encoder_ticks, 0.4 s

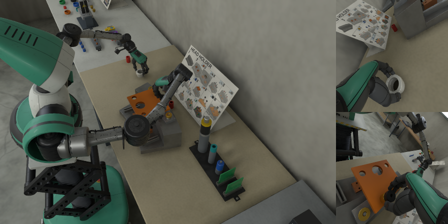R joints 94 9 -76 56 116 -92 -78, 513 50 224, 1 1 -100, -61 79 0, 30, tips 16 24 125, 24 69 126, 6 69 125, -10 40 66, -22 39 59. L joints 92 77 -111 67 141 -54 -83, 485 502 36, 0 0 -100, -65 76 0, 50, tips 16 -15 124, 25 -79 125, 6 -80 125, -10 -43 56, -22 -42 51. Torso joints 242. Base. Camera 277 -881 1168, 18 65 -74, 96 -28 -1
3118,2153,1184,2689,3370,1003,1158,30,16,24,125,24,69,126,6,69,125,-10,40,66,-22,39,59,3098,2923,785,2809,3649,1437,1103,50,16,-15,124,25,-79,125,6,-80,125,-10,-43,56,-22,-42,51,242,0,0,2048

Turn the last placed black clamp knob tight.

3122,2128,1185,2650,3370,969,1112,11,18,51,116,23,55,122,5,57,121,-10,40,63,-21,39,56,3097,2923,785,2808,3650,1437,1101,35,18,-51,114,22,-60,122,6,-62,120,-10,-44,55,-22,-42,51,242,0,0,2048
